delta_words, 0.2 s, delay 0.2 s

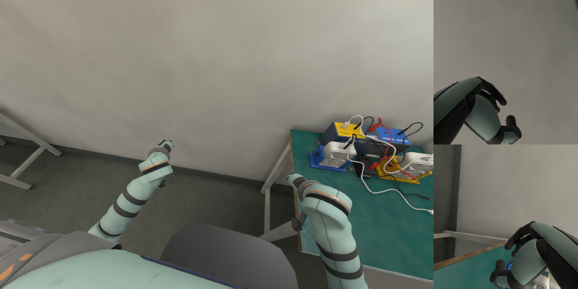R 265 512 180, 52 86 6, -33 14 93, 12, tips 15 22 90, 15 57 92, 5 37 62. L -246 502 349, -73 51 46, -59 -14 -80, 12, tips 14 -22 90, 14 -57 92, 5 -36 62. Base. Head 14 49. Camera 1380, -2 81 58, 100 2 0

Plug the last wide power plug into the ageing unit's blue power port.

R left 2 away 2 tipaway 0 open 1t500500500i500499500m500500500 L left 2 down 1 away 2 open 1t500500500i500500500m500500500 B490489491
